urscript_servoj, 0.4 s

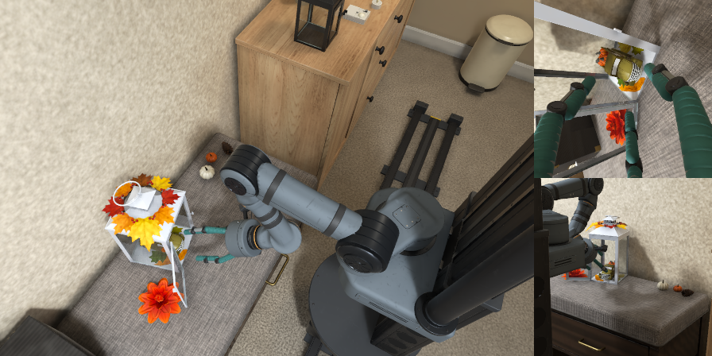R joints -62 62 73 144 131 112 -16, 546 202 109, 81 21 -55, -5 -91 -41, 86. Torso joints 532. Base. Camera 180 535 1152, 24 -50 -83, -88 -47 3
servoj([-1.0905, 1.0890, 1.2723, 2.5061, 2.2909, 1.9601, -0.2751])
rq_move(83)
set_torso([0.532])
set_base([0.000, 0.000, 0.0000])

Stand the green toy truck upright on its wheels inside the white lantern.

servoj([-1.2736, 1.3982, 1.2316, 2.5810, 2.1795, 1.9764, -0.3678])
rq_move(0)
set_torso([0.530])
